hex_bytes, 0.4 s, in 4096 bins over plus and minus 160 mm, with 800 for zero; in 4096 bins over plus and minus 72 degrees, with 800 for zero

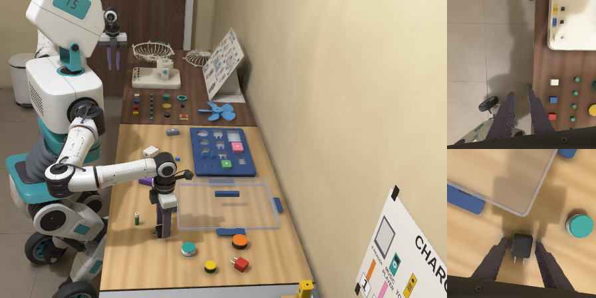R -97 1062 1121, 0 100 0, 38 0 -92, 56. L -449 930 2081, 0 100 1, 96 0 28, 26. Base. Camera 1091, 5 55 84, 100 -10 0

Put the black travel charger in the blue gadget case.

7FF7FF804800800800CF5800800800800800800CC8800800800
